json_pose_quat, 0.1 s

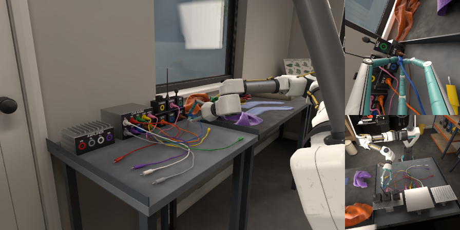R 757 -372 47, 87 -32 -37, -35 13 -93, 8, tips 0 -21 199, 4 2 199, -5 2 199. Base. Camera 88 522 357, 64 -72 -26, -75 -66 0
{"arm": {"position": [0.757, -0.372, 0.047], "rotation": [0.321, -0.473, 0.680, -0.459], "gripper": 0.008, "thumb": [0.000, -0.021, 0.199], "index": [0.004, 0.002, 0.199], "middle": [-0.005, 0.002, 0.199]}, "base": [0.000, 0.000, 0.000]}

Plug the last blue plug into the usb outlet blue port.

{"arm": {"position": [0.773, -0.355, 0.035], "rotation": [0.370, -0.536, 0.624, -0.431], "gripper": 0.000, "thumb": [0.000, -0.016, 0.198], "index": [-0.002, -0.001, 0.196], "middle": [0.002, -0.001, 0.196]}}
